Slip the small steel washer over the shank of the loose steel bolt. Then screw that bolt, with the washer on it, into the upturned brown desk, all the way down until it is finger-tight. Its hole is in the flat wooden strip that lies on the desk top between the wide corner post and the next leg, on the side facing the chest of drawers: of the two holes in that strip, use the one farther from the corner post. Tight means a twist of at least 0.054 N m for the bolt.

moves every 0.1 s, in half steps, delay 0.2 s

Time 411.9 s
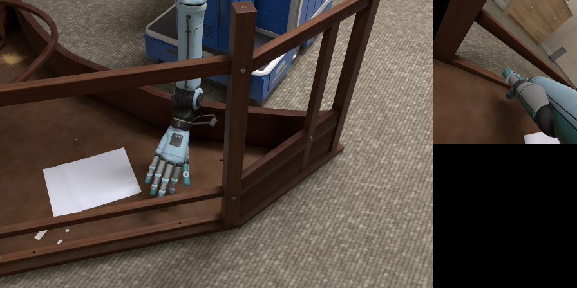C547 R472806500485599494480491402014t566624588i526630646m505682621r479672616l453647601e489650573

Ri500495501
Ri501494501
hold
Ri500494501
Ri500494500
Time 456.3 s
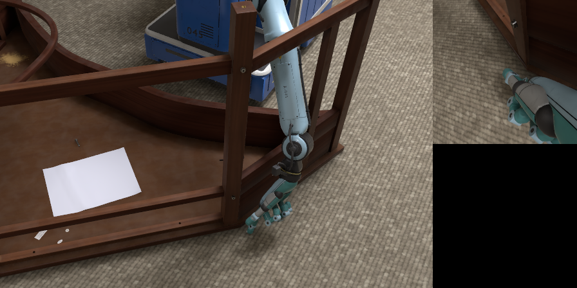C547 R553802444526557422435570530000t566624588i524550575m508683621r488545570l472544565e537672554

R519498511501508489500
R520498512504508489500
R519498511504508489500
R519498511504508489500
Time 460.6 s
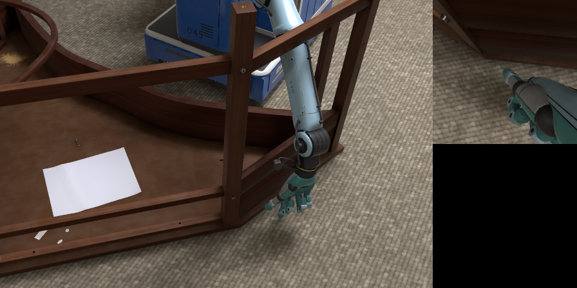C547 R561799449507564423478576561000t566624588i524550575m505682621r488545570l472544565e540668552

hold
hold
hold
hold
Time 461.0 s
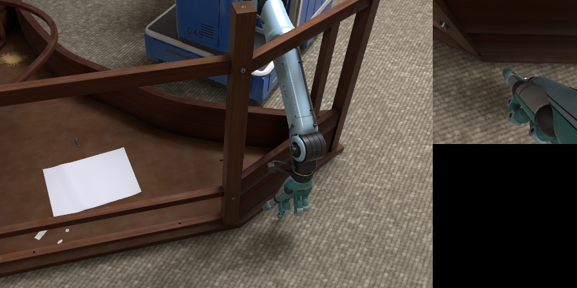C547 R558799447503566425486575565000t566624588i524550575m505682621r488545570l472544565e536677555

R493500508500508497500e500474487
R486500514502516493500
R478502517503522490500
R476504514503524490500
R476508512503522490500
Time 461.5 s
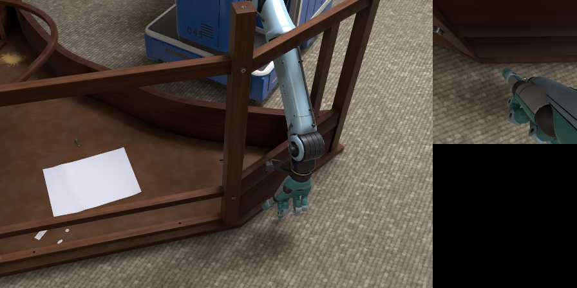C547 R557799449500566425491575565000t566624588i524550575m505682621r488545570l472544565e537674554

R481506508502518493500
R484508505502514493500
R490508503502510496500
R493504501
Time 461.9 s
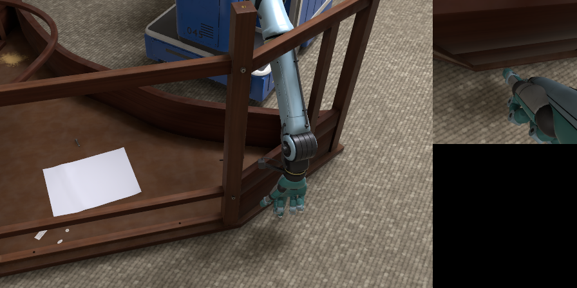C547 R552800451494567426503574567000t566624588i524550575m505682621r488545570l472544565e535669552

hold
hold
hold
hold
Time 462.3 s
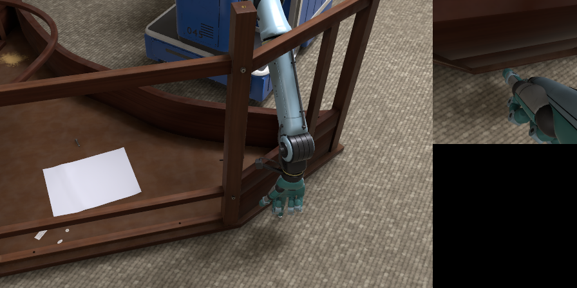C547 R551801451492567426506574567000t566624588i524550575m505682621r488545570l472544565e534670552

R500502500
R500506500
R500508500
R500508500
R500506500
hold
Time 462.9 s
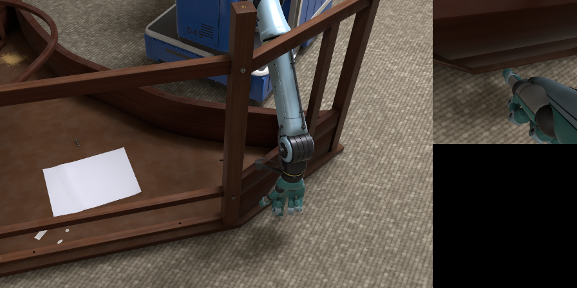C547 R551802451492567427506574567000t566624588i524550575m505682621r488545570l472544565e534672552

hold
hold
R501504504497502500500
R503504507499506498500
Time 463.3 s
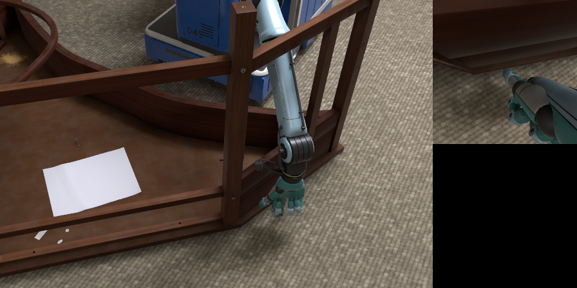C547 R551802451493568427507573568000t566624588i524550575m506682621r488545570l472544565e533674553

R506506511500510500500
R508506514500512500500
R512504518500516500500
R515506522502518499500
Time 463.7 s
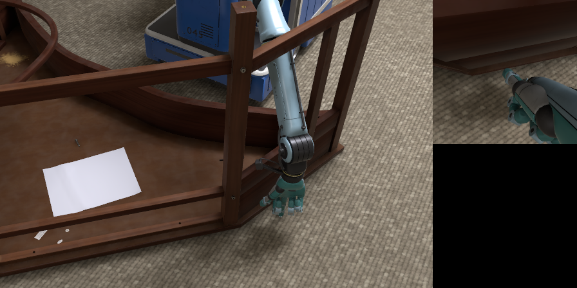C547 R552803452491568427509573568000t566624588i524550575m506682622r488545570l472544565e534673553

R519506523503518500500
R519506523503518500500
R522506524503516500500
R522506524502516499500
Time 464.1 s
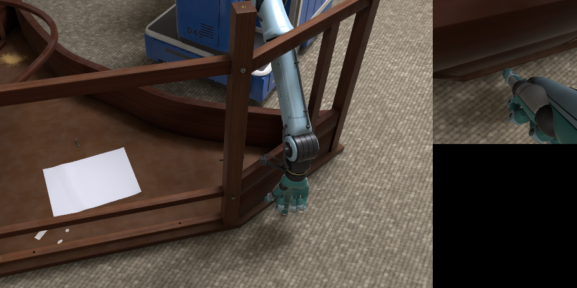C547 R553803455485569430515572568000t566624588i524550575m507681622r488545570l472544565e536672553

R522508524503514498500
R522508524503514498500
R522508524505512496500
R523508522503510498500
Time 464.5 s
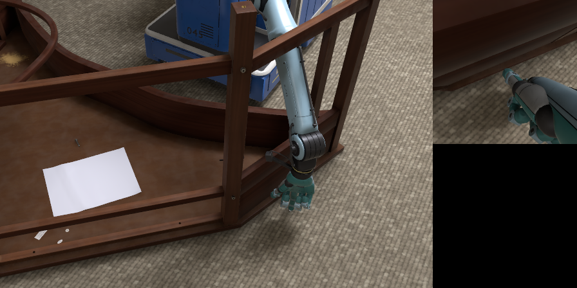C547 R557804459479571433522570568000t566624588i524550575m507681622r488545570l472544565e538672554

R521508519505506496500
R521508517503504495500
R516508513
R513506510502500496500
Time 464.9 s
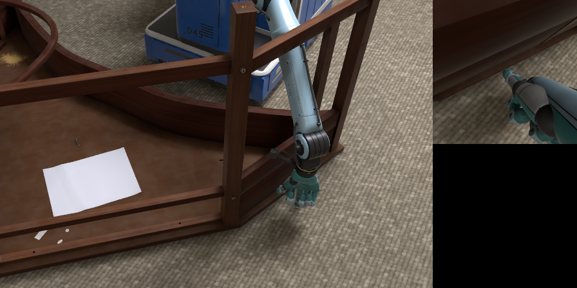C547 R560805463476574437527568569000t566624588i524550575m506681622r488545570l472544565e540673555

hold
R505504503
hold
hold
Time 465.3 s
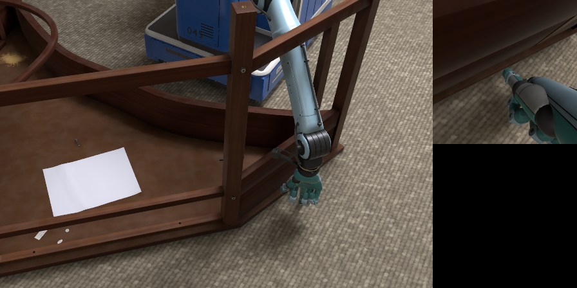C547 R562805465478576438529565570000t566624588i524550575m506682622r488545570l472544565e540673555

hold
R502504503
R507504505499500498500
R511506507500500497500
R516508510502498496500
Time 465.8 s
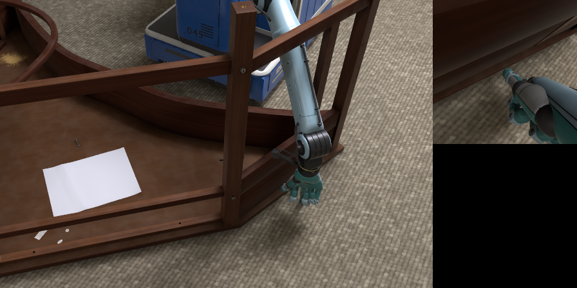C547 R563806465478576439529565570000t566624588i524550575m506682622r488545570l472544565e540673555

R520510512502496493500
R525512516504496492500
R528512516504494489500
R529512517503492488500
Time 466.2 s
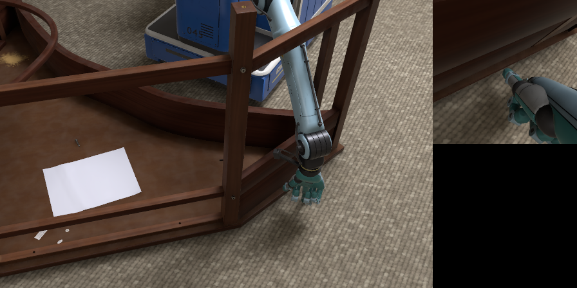C547 R565806466481577440530563571000t566624588i524550575m506682622r488545570l472544565e541674556

R527512514503492488500
R526510513501492489500
R522510511500492490500
R516508508499494493500
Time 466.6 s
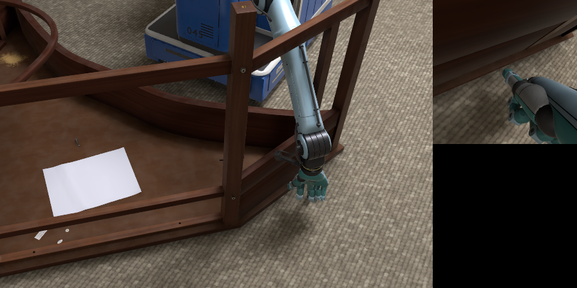C547 R570808469489580441532559574000t566624588i524550575m506682622r488545570l472544565e541674556

R509506505499496496500
hold
hold
hold
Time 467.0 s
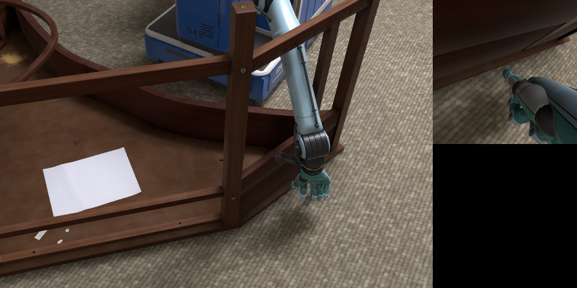C547 R573809470495581442532556576000t566624588i524550575m506682621r488545570l472544565e541675556

R504502502499498498500
R507504502
R511504504499496496500
R517506505499494496500
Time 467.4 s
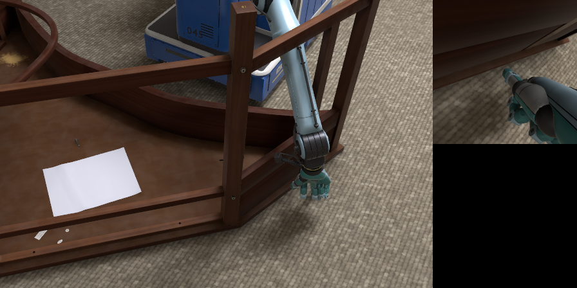C547 R574809471496581442532556577000t566624588i524550575m505682621r488545570l472544565e541674556

R519506508499492493500
R524508511499490493500
R526508513501492492500
R527510514501492492500
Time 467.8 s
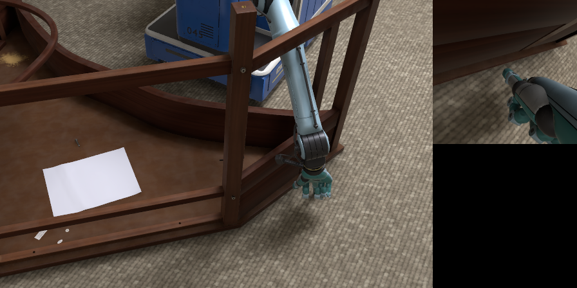C547 R577810472501582442531555578000t566624588i524550575m506682621r488545570l472544565e541675557

R525510516503494490500
R525510516501496492500
R522508515501498492500
R518508513501500494500
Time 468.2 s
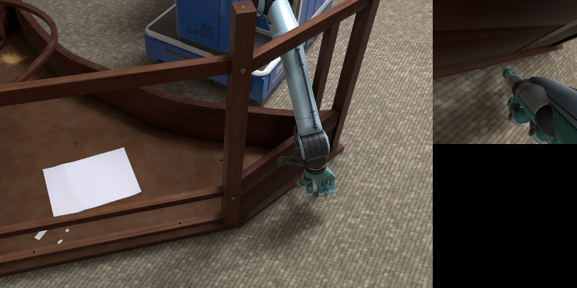C547 R581811474508583444530551580000t566624588i524550575m505682621r488545570l472544565e541677558

R512506511502500496500
R509506508500500497500
hold
hold
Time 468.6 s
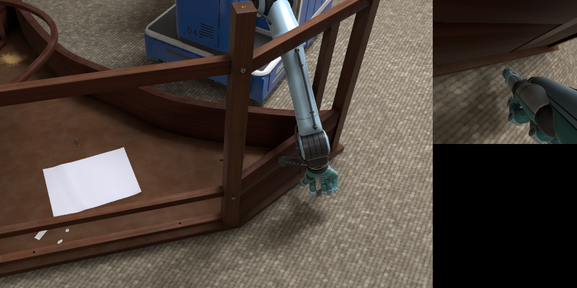C547 R584812476511583446532549581000t566624588i524550575m505682621r488545570l472544565e541678559

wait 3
R502496493
R503488485496502501500
R503474465492504499500
R498462446487504500500
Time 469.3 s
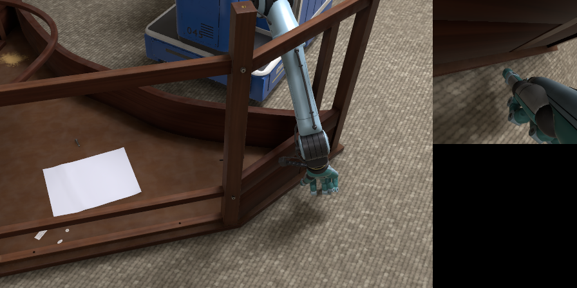C547 R585812477512583446532548581000t566624588i524550575m505683621r488545570l472544565e541679559

R486450422482508499500
R477442403476510502500
R466440397473512501500
R460444399473512504500
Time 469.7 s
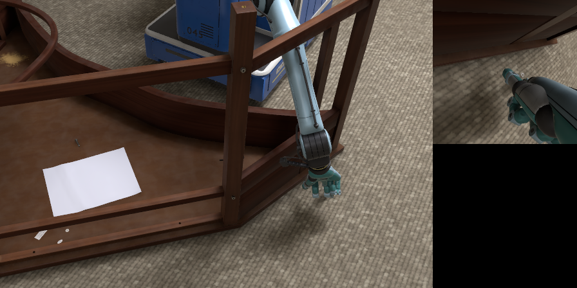C547 R584807469510580441534553577000t566624588i524550575m505683621r488545570l472544565e541676557

R462456418477510503500
R472470443483508504500
R485484471
hold
